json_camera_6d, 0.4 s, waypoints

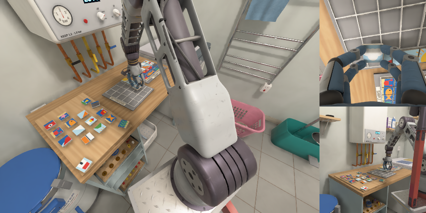R -151 -148 773, 0 67 75, -79 -46 41, 28, tips 18 -20 146, 18 24 146, -18 24 147, -18 -23 146. Base. Camera 1345, 0 -66 -75
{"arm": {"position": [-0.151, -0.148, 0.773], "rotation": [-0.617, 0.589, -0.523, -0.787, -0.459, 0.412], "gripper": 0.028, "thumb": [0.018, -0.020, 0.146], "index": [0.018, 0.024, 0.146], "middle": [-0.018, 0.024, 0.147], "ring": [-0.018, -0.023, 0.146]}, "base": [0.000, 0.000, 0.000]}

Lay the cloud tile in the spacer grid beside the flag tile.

{"arm": {"position": [-0.131, -0.165, 0.804], "rotation": [-0.515, 0.646, -0.563, -0.857, -0.381, 0.347], "gripper": 0.013, "thumb": [0.018, -0.010, 0.142], "index": [0.018, 0.007, 0.140], "middle": [-0.018, 0.006, 0.141], "ring": [-0.018, -0.007, 0.140]}, "base": [0.000, 0.000, 0.000]}
